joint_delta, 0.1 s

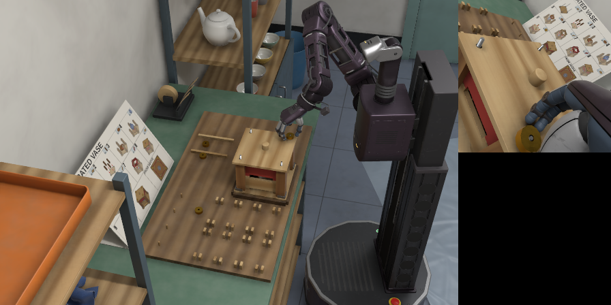R joints 145 20 -110 134 91 -61 100, 351 32 189, 0 0 -100, 97 24 0, 33, tips 12 17 105, 20 62 106, 5 62 105, -8 34 53, -18 34 47. Torso joints 546. Base. Camera 491 1536 1468, 3 -74 -67, -100 -1 -4

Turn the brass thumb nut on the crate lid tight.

R429602519502492604184501t500500500i500500500m500500500r500500501l500500501 B500500500
